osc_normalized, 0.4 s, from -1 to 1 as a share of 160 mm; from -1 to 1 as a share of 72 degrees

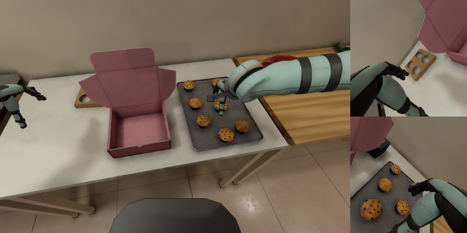R 462 -147 165, 0 0 -100, 100 0 0, 81, tips 13 -10 103, 20 89 104, 5 90 105. L 383 412 217, 0 0 -100, -100 0 0, 81, tips 13 10 103, 18 -89 104, 3 -89 105. Base. Head 0 50. Camera 104 4 571, 59 0 -81, 0 -100 0

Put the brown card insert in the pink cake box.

[0.002, 0.002, -0.001, 0.000, 0.000, 0.000, -1.00, 0.000, 0.000, 0.000, 0.000, 0.000, 0.000, 0.000, 0.000, 0.000, 0.003, 0.002, -0.002, 0.000, 0.000, 0.000, -1.00, 0.000, 0.000, 0.000, 0.000, 0.000, 0.000, 0.000, 0.000, 0.000, 0.156, 0.417, -0.030, 0.000, 0.000]
